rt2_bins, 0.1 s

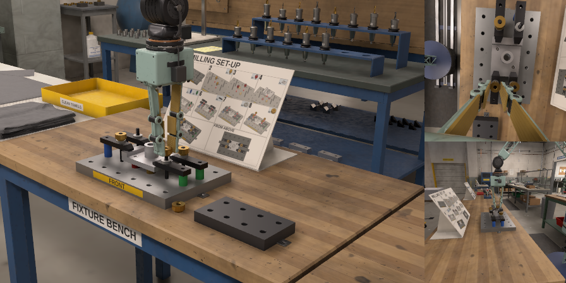R 810 -60 971, -1 0 -100, 100 -8 -1, 29. Camera -124 -1056 1436, 70 63 -32, 67 -74 1

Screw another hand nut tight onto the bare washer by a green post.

0 128 128 126 128 128 128 255
